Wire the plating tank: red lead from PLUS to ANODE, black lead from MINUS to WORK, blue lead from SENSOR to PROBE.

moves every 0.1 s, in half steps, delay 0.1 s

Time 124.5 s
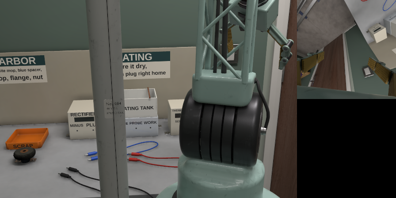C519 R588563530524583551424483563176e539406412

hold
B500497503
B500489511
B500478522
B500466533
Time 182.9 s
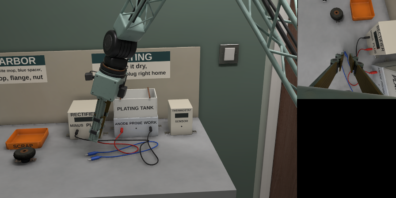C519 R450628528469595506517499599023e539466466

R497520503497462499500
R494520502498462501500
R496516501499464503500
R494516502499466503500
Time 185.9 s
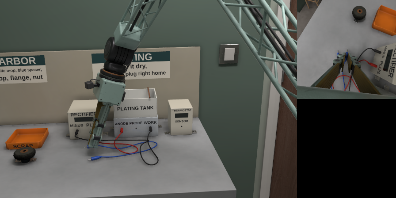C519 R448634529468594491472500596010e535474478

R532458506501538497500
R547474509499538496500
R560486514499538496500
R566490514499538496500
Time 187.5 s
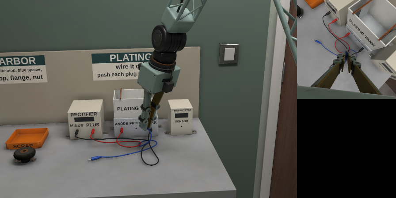C519 R497623539477595523573501568010e564453460

R568510515498538494500
R568510513499540496500
R568512515501540496500
R568512515501538496500
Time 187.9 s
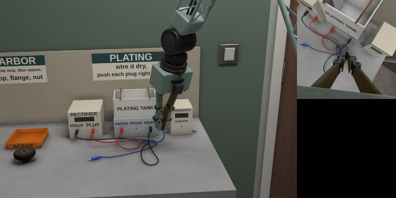C519 R511625542485595526589502545010e567452460

R568512515503538495500
R566510516503538497500
R561512517503536497500
R554514522503532497500
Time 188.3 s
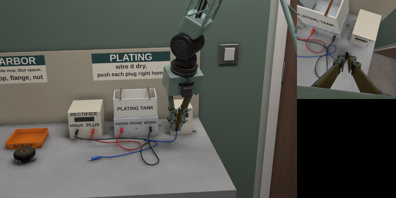C519 R525628545493595530598501520010e570452461

R538520531503524497500
R520524540503514497500
R505524540
R501520534
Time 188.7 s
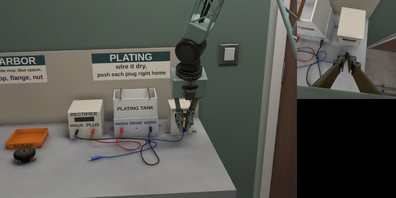C519 R532632551498595532600500506010e569454466

R499510522
R500504513
hold
hold
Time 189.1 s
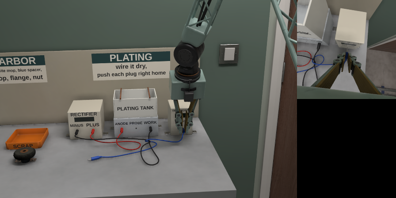C519 R532634555499595533600499506010e568457471

hold
hold
R499502504
R499502509
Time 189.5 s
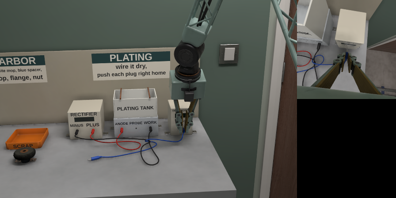C519 R532634555499594533600500506010e568457471

R498502511
R499498509
R499498511
R500498513
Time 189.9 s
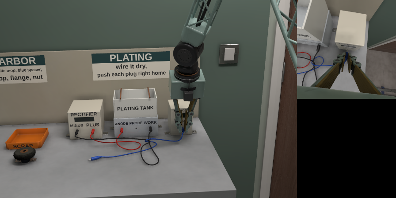C519 R532634557499595533600499506010e567457472

R498500513
R498500511
R499500509
hold
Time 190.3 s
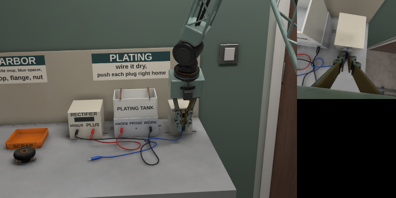C519 R532634559499595532600499505010e567458473

hold
R499500511
R498500520
R498500526
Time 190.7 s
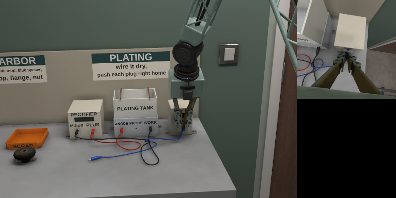C519 R531634560499595532600499506010e567458473

R497500528
R498500524
R499500522507500502513
R500500513
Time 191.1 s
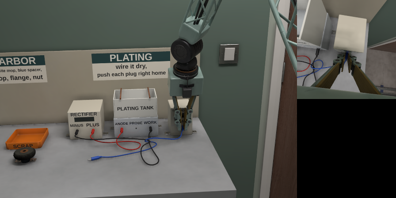C519 R531634561499596530600499506010e567459475

R500502500
R499502498
hold
hold
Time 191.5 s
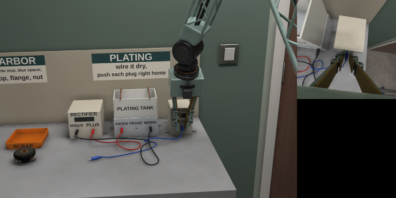C519 R531634561498595532600500505024e567459475

hold
hold
R501480496
R498458488
